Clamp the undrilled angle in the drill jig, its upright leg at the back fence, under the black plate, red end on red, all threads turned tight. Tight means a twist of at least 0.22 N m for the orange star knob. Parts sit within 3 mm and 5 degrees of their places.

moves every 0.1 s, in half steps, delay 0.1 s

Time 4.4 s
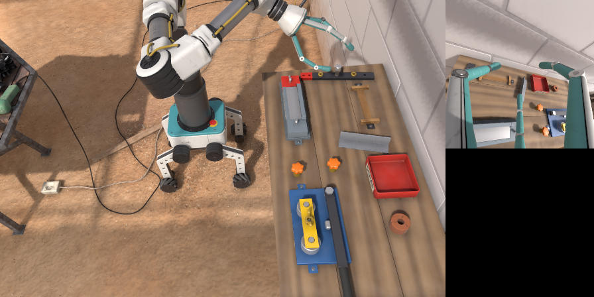C553 R566693471579555474469499405091t500449700i545526700m455526700e442665432

R533598414507494521500t500512500i490494500m510494500
R533596414507494521500t500512500i490494500m510494500
R533596413507494519500t500512500i490494500m510494500
R532596415507494519500t500512500i489494500m511494500
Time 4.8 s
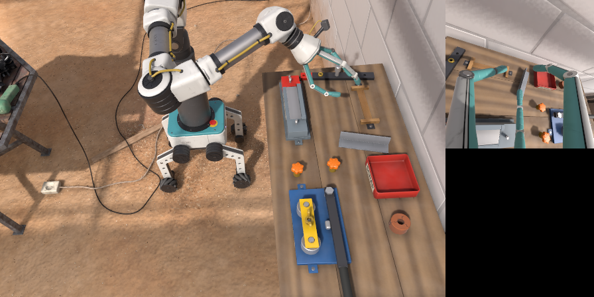C553 R571711457572566479473499404062t500464700i533519700m467519700e440673433

R531596420506496517500t500513500i489494500m511494500
R530590427504496514500t500511500i489494500m511494500
R527578439502496510500t500506500i495497500m505497500
R523566454502498508500t500503500i495497500m505497500
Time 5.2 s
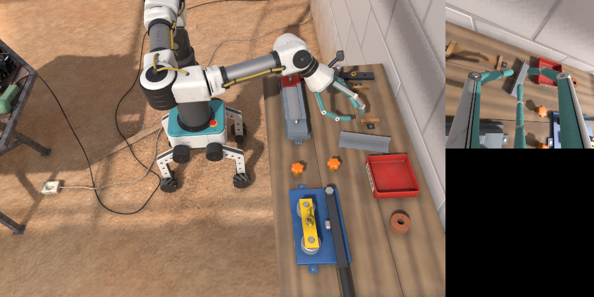C553 R576727445566573483476500403033t500478700i520512700m480512700e443665433

R517546470t500505499i495497499m505497499
R513530485t500509497i490494496m510494496
R507516497t500499500i499499500m501499500
Rt500496501
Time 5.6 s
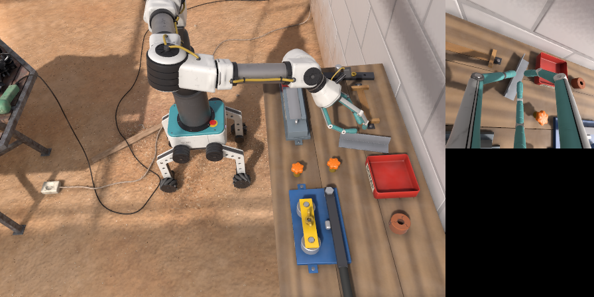C553 R579734441565574484476499403018t500485698i513508698m487508698e448654434

hold
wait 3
R495496504
R494494505
R494494505
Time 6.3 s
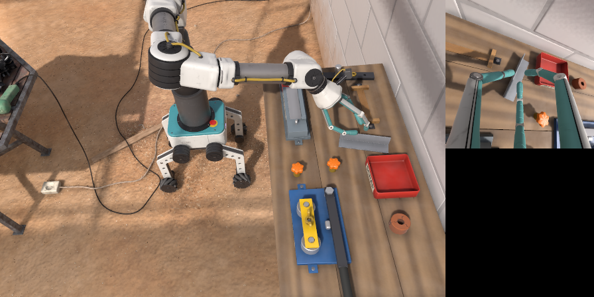C553 R579735441565574484476499403027t500479700i517510700m483510700e449653434

hold
hold
R497498503
R501506502
R505516502
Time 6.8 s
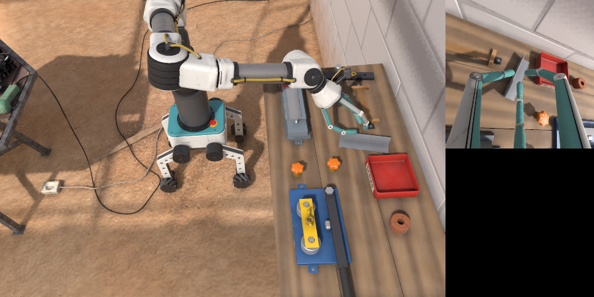C553 R579735441565574484476499403027t500479700i517510700m483510700e449653434

R513530499
R518542501502498499500
R521546502
R519542502t500503500i497499500m503498500
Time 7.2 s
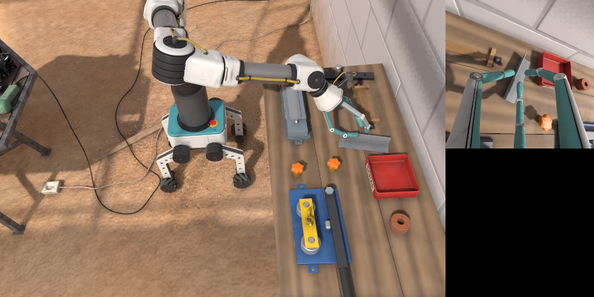C553 R582740440565574484477500403027t500479700i517510700m483510700e455648436

R514530502t500505500i495497500m504497500
R509520505t500505500m505497500
R503510503t500505500i496497500m505497500
Rt500505500i496497500m505498500
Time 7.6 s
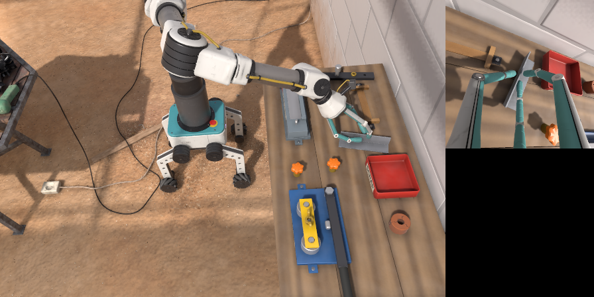C553 R584745440565574485477500403018t500484700i513508700m487507700e460647437

Rt500505500i495497500m505498500
Rt500505500i495498500m505497500
Rt500505500i495497500m505497500
Rt500505500i495497500m505497500
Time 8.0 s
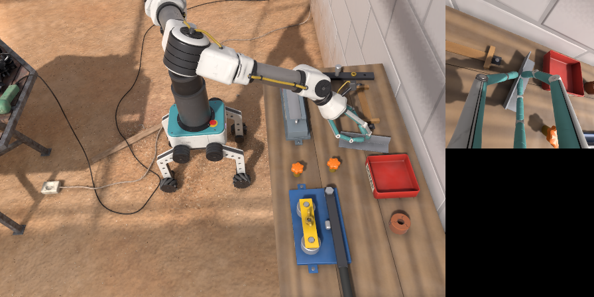C553 R585746440565574485477500403006t500490700i508505700m492505700e461646438

Rt500501499i499499499m501499499
Rt500517493i480488490m520487490
Rt500532484i462477475m538476475
Rt500543475i450470462m550470462
R497492503t500541476i451471463
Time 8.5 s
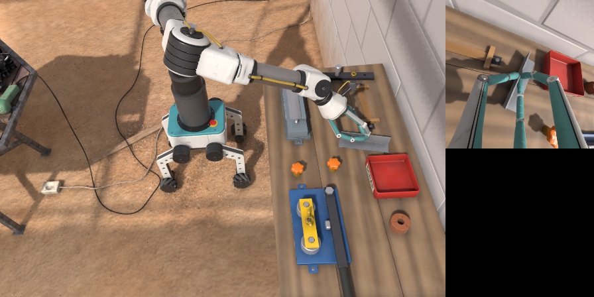C553 R585746440565574485477500403000t500494698i504503699m497503699e461646438

R497482503t500540478
R497468503
R497450503
R495440504
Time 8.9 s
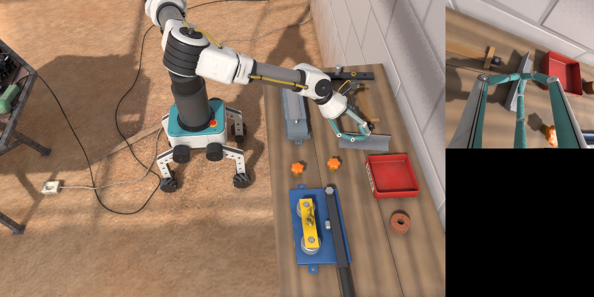C553 R585744440565574485477500403000t500495697i503504698m497504699e459646437

R495438504
R495446504
R497456503
R497470503
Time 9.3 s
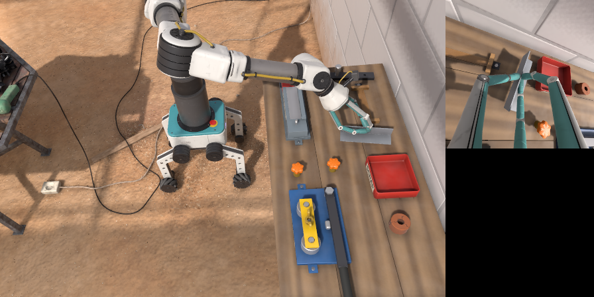C553 R585735440565574485477500403000t500495697i503504698m497504699e455646436

hold
hold
hold
R495482504500502500500
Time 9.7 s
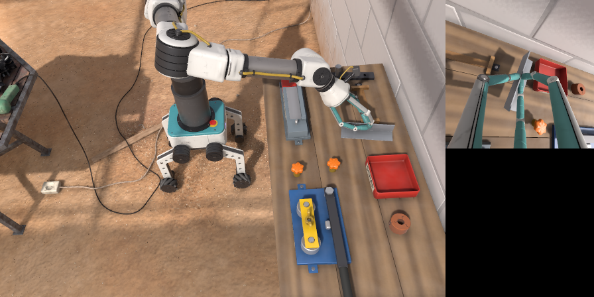C553 R585732440565574485477500403000t500495697i503504698m497504699e455646436

R492466510500506500500
R478446523498518501500e494490501
R462434542497532503500
R441438562495550504500
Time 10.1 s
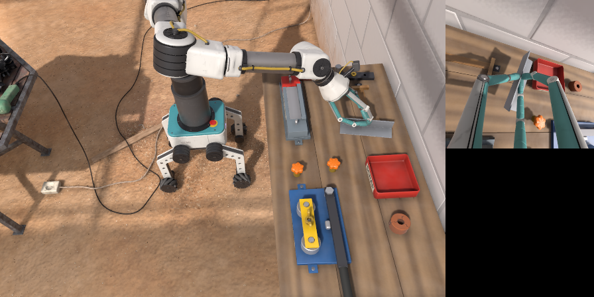C553 R582726443563575480469500405000t500495697i503504698m497504699e453644436

R423450581494566507500
R412470591493578508500
R411484594495584509500
R414492592496588511500
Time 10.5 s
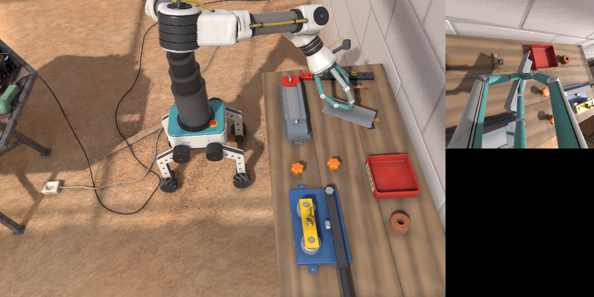C553 R568720454547576455435496424000t500495697i503504698m497504699e464627445

R415496589499588512500
R414498590499588512500
R414500590501586511500
R412506586502580510500
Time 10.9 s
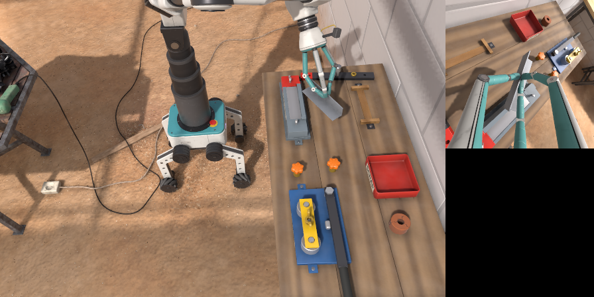C553 R552720467516578439407491464000t500495697i503504698m497504699e484617461

R418516579504572509500e569512550
R432530564503556507500e554524530
R453538546502540505500
R472538526502524504500
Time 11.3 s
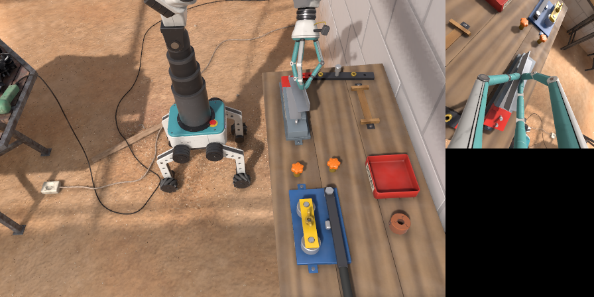C553 R538725478491579439401487498000t500495697i503504698m497504699e494619468

R486530513501514502500
R494518505
hold
hold
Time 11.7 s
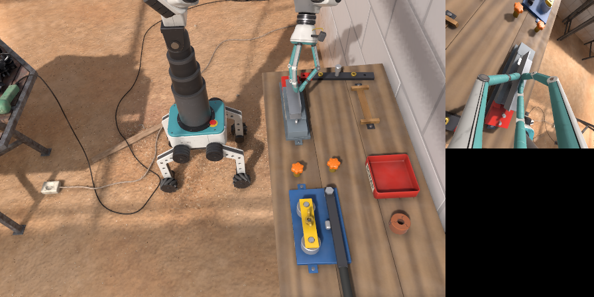C553 R537729479486579440401486504000t500495697i503504698m497504699e496621470

hold
hold
R503502501502500504500
R504508500502500505500
R504514500
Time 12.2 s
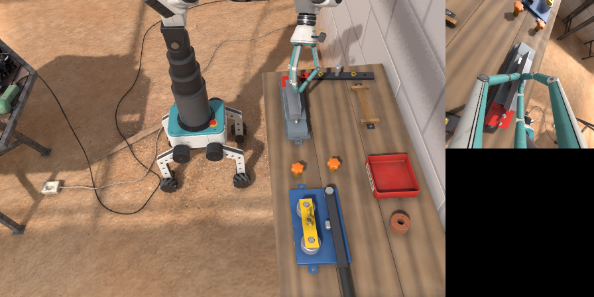C553 R537730479485579441401485504000t500495697i503504698m497504699e497622470

R503514501
R500514500
R499512498498500501500
R501512497
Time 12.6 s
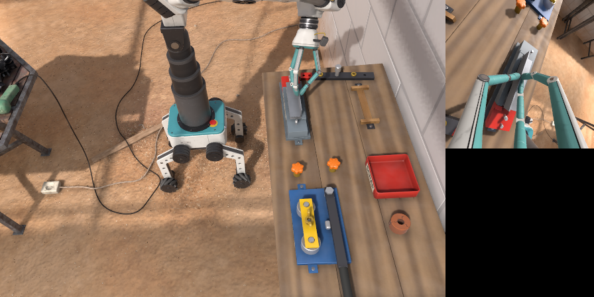C553 R537733479484579441401483504000t500495697i503504698m497504699e498623470

R501512502494500501500
R501514506489500501500e525518515
R500514509487500500500e531526521
R500512509488500499500e525530511
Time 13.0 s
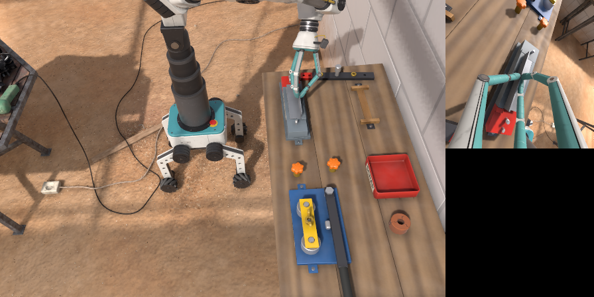C553 R538736479484576437402483505000t500496697i503505698m497504699e502625473

R499508507491500500500e517526503
Re508518498
hold
hold
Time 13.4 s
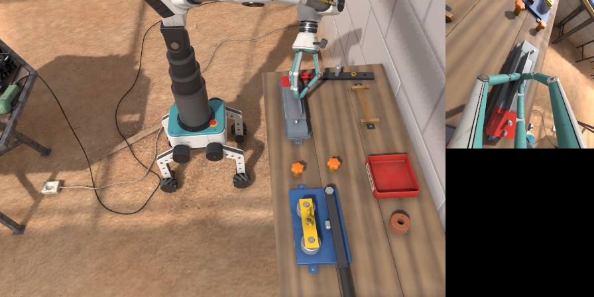C553 R538736479484573434402484506000t500496697i503505698m497504699e504628474

hold
Rt500520491i473483485m527483485
R498498501t500499500i500500501m500500501
Ri501500500m499500500
Rt500499500i501500500m499500500
Rt500499500i501500499m499500499
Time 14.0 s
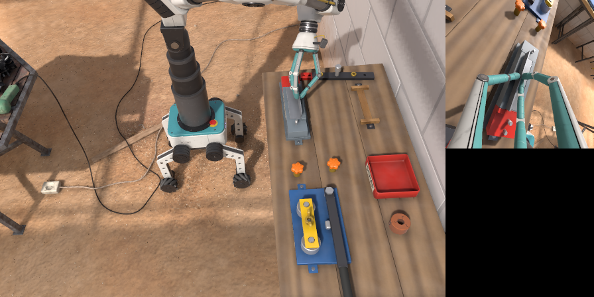C553 R538736479484573434402483506002t500494697i505506700m495506700e504628474

Rt500498500i501500499m499500499
Rt500493500i506501499m493502499
Rt500491501i508501500m492502500
Rt500494501i509501500m493501500
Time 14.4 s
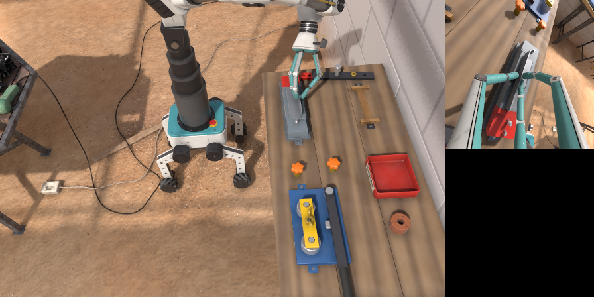C553 R538737479484574434402483506014t500487698i510508699m489508699e504628473

Rt500499502i504500501m498500501
Rt500501501i500499500
Ri498499501
hold
hold
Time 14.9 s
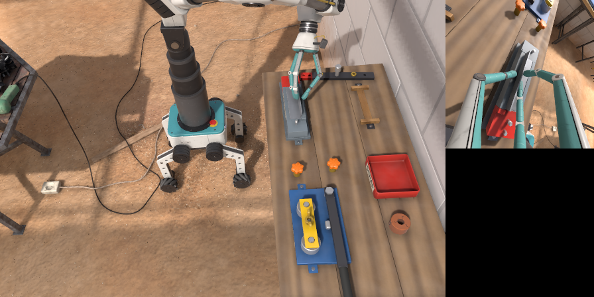C553 R538737479484574434402483506018t500486699i513508700m487508700e504628473

hold
R500498500
Ri500499499
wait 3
R497484503t500494500i505501500m495503500
R500468504t500489500i511504500m491505500
R503444507502498499500i512505500
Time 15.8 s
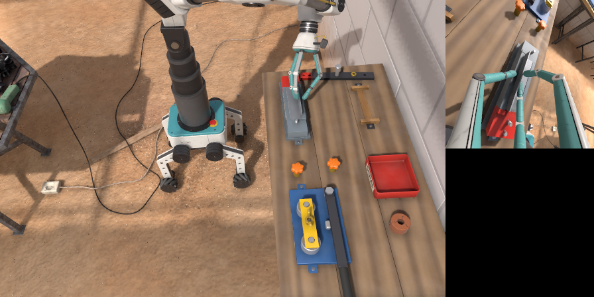C553 R538736479484574434402483506023t500482699i515509699m485509700e504628473

R508426514507496497500i506504500
R526414528517490494500i500501500e461470476
R544414544526484495500
R558432555534480493500
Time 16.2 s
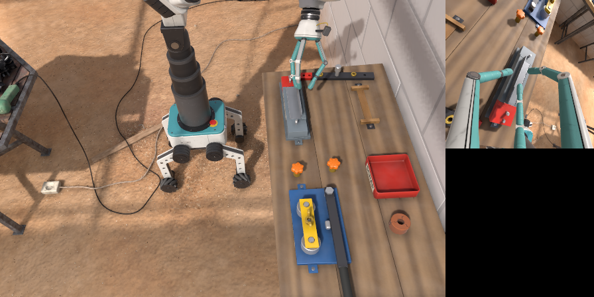C553 R542723483488579440401485500039t500475699i523513699m478513700e497621470

R566456562537478494500
R569476563540476495500
R569486563540476495500
R568492561540476497500
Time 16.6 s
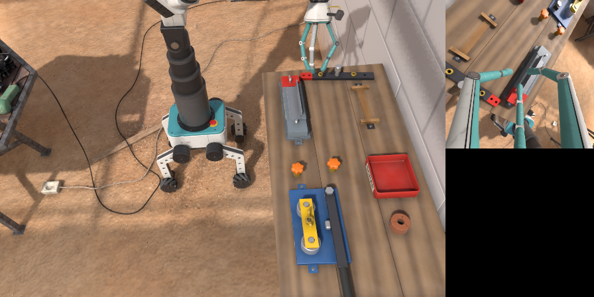C553 R554718494497590457402489484038t500475699i522512699m478513700e495621468

R567494560540476497500
R570496561541476499500e511540486
R572502562542476501500
R573512563540476501500
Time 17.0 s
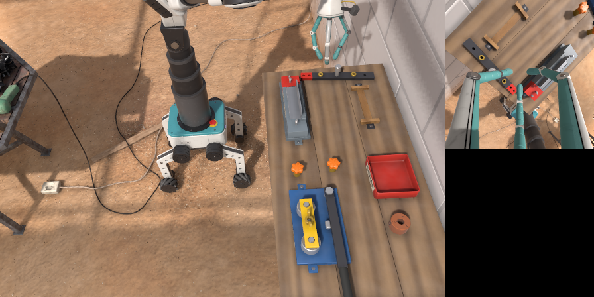C553 R564718505501597476404494471038t500475699i522512699m478513700e496624467

R570526561536478501500
R553542548529482502500
R535550533521488502500
R516546515513492500500e514526502
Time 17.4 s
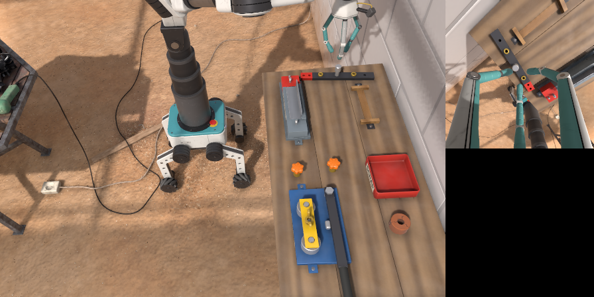C553 R576725516500600497409499458038t500475699i522512699m478513700e503633469

R505534506e507514501
R499518503e503504501
hold
hold
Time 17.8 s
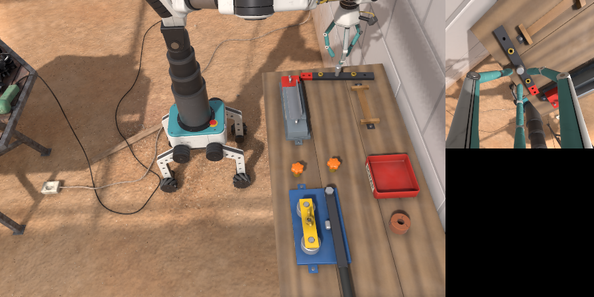C553 R577730516500600500410500457038t500475699i522512699m478513700e503634469

hold
R498510501
R498524501500502500500
R498546501
R498558501
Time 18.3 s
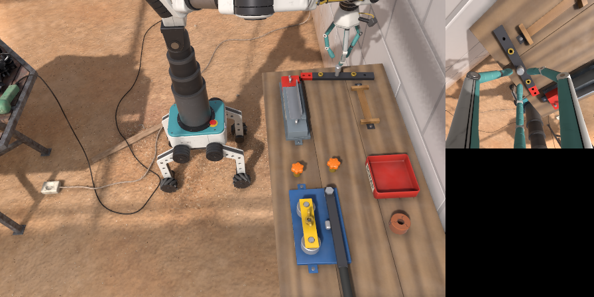C553 R577732516500600500410500457038t500475699i522512699m478513700e504636470

R498562501500502500500
R498558501t500502500i498499500m503498499
R498544501t500505500i496498500m505497499
R498530501m505497500
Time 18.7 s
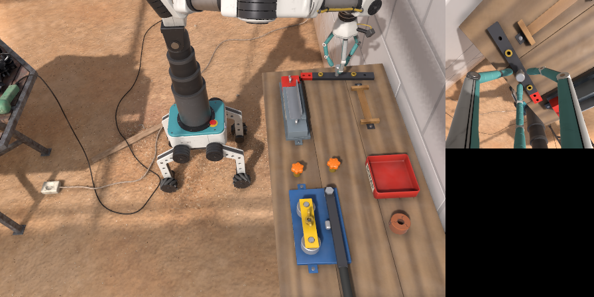C553 R577741516500600500409500458037t500475699i522512699m478513700e506639470

R498514501499500498500t500505500i496498500m504498500
Rt500505500i496498500m504498500
Rt500505500i496498500m504498500
Rt500505500i496498500m504498500
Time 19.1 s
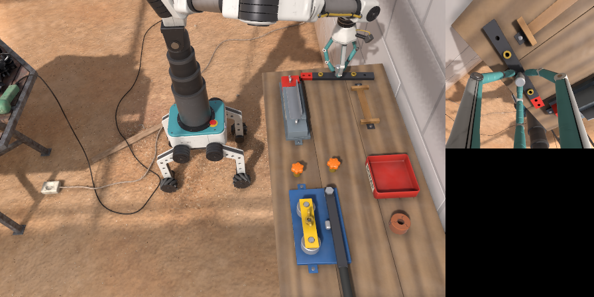C553 R577745516500600500409500458025t500482699i517510699m484509699e506640470

Rt500505500i496498500m504498500
Rt500505500i496498500m504498500
Rt500505500i496498500m504497500
Rt500499500i496498500m500499500
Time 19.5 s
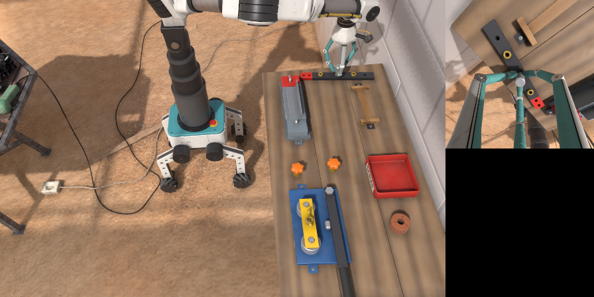C553 R577745516500600500409500458014t500488700i512507699m488507700e506640470

Ri500500501m499500499
Rt500507497i493496497m509495496
R497498503t500515495i485491493m517490493
hold
Rt500512496
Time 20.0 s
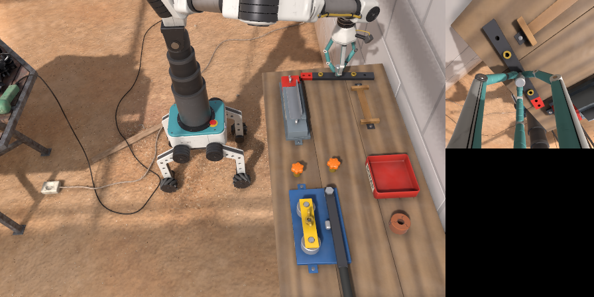C553 R577746516500600500409500458010t500490699i509505699m489506699e506640470

hold
R496494502i486493494
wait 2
R497484503
R497474503
R497458503t500513496i485492494m517490493
R497444503t500514495i483491493m519489492e490488493
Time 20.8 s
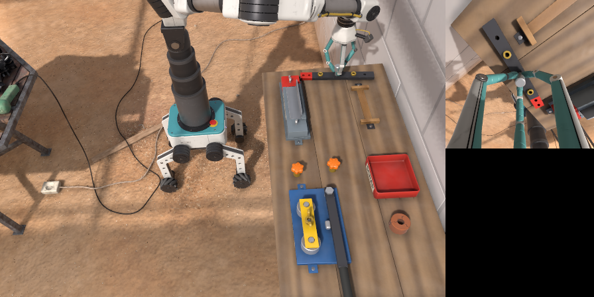C553 R577744516500600500409500458009t500490699i509506699m489506699e506639470

R497434503t500515494i481490491m522487490
R497436503t500516494i480488491m523486490
R499448503
R497462503t500515494m522486490
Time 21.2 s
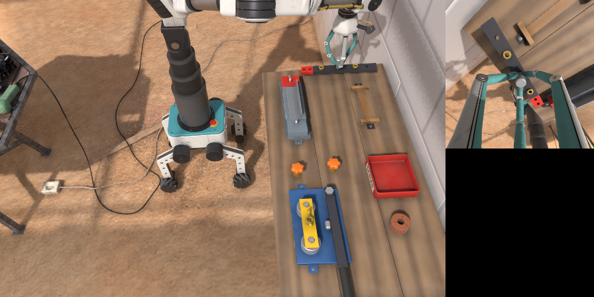C553 R577735516500600500409500458009t500491699i509506699m490507699e504636469

R497476503
hold
Ri479490491
hold
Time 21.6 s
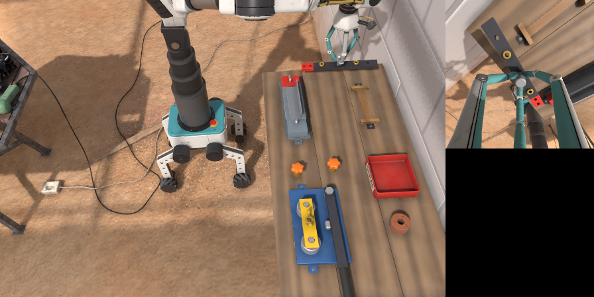C553 R577733516500600500409500458009t500491699i509506699m490506699e504635469

hold
R496478500500502500500
R489464494500508500500
R472448482498522501500
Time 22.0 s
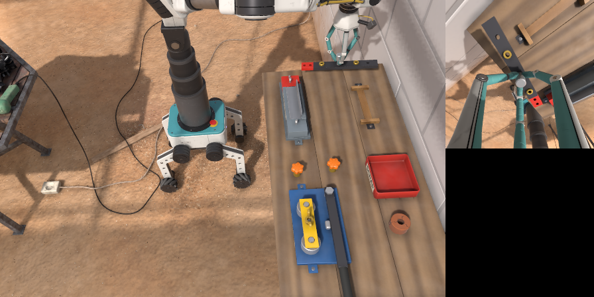C553 R576731516500600500409500459009t500491699i509506699m490506699e503634469

R451444465498538501500
R430450448499558503500e437486445
R415462435500572504500m523487489
R411476431500582504500
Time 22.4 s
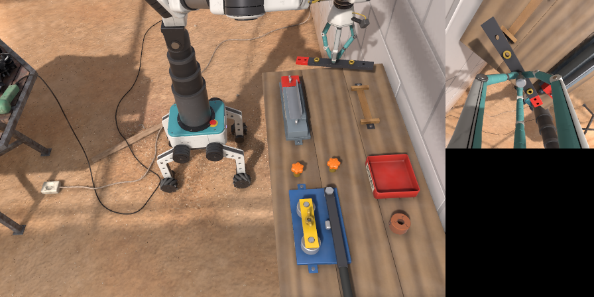C553 R569725510500600500402499481009t500491699i509506699m490507699e497631464

R412484433500584504500
R416488437502586504500
R417490439502586504500e414524438
R416490437502588504500
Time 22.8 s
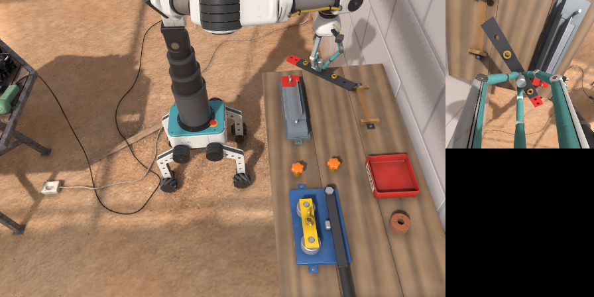C553 R553723496498600502406497534009t500491698i509506699m490507699e480631450

R414490436502586504500
R412494433502582504500
R413496434502576504500
R422506441502562504500
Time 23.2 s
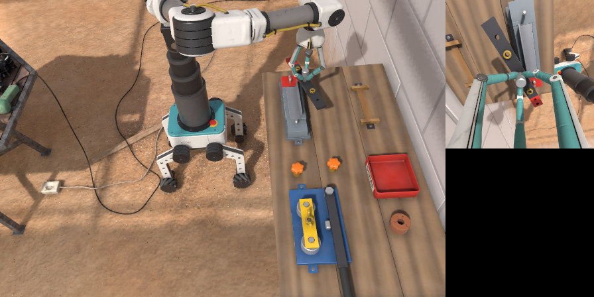C553 R540723485498600504432495574009t500491698i509506699m490507699e463639440

R439514453502546504500
R461518472501526502500
R481518487
R493510499498504501500
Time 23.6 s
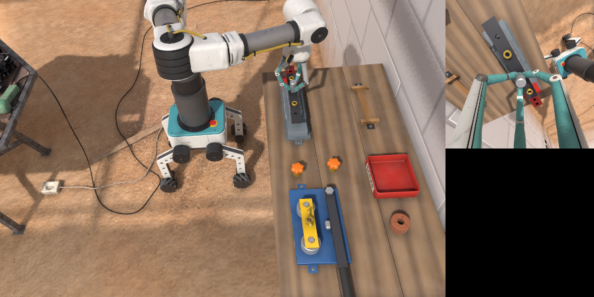C553 R532727478498600506449494586009t500491698i509506699m490507699e453648435

R499500503498502501500
R499494503
hold
Rt500514495i479490491m524487488
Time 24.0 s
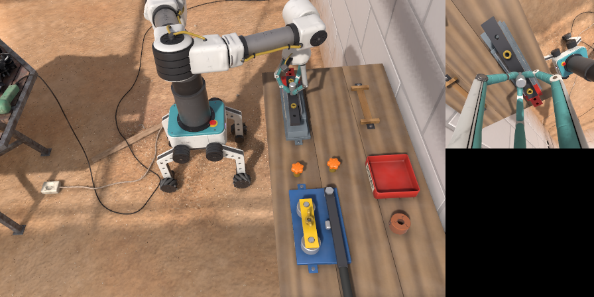C553 R532728478497600505450494586009t500491698i509506699m490507699e454648436

hold
R499494503
R502498504502498499500
R503500503503496501500
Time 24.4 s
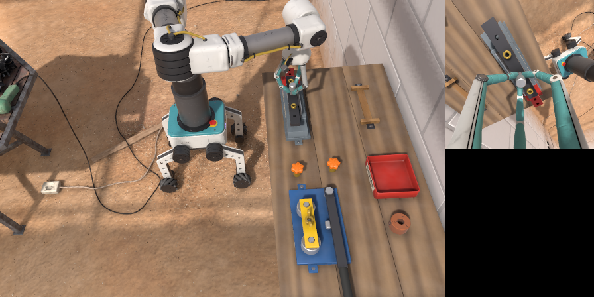C553 R532728478497600506450494586009t500491698i509506699m490507699e454648436

R505502502
R503502503503496501500
R502502504
R500502504
